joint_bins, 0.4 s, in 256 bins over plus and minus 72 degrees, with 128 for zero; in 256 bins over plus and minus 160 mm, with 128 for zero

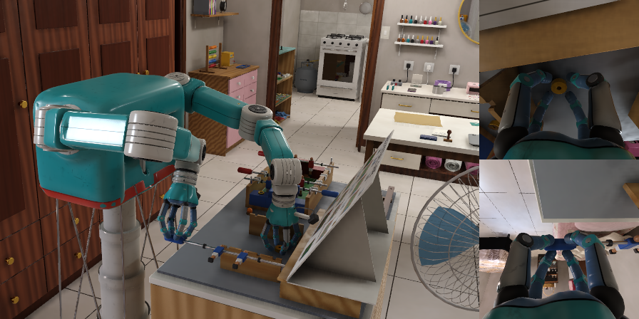R joints 96 38 -96 128 -89 98 -31, 308 -195 96, 7 -50 -86, 73 -56 39, 21, tips 0 -19 121, 20 0 123, 0 16 123, -15 0 122. L joints 83 9 -78 52 -95 81 5, 521 -6 25, 0 1 -100, 59 -80 -1, 34, tips 0 24 123, 23 0 123, 0 -24 123, -24 0 123. Torso joints 488. Base. Camera 852 -1131 675, -36 87 -33, 92 39 4

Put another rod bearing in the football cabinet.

128 128 128 128 128 128 128 13 128 128 128 128 128 128 128 128 128 128 128 128 128 128 128 128 128 128 128 43 128 124 128 124 128 128 128 134 127 133 128 127 128 128 128 128
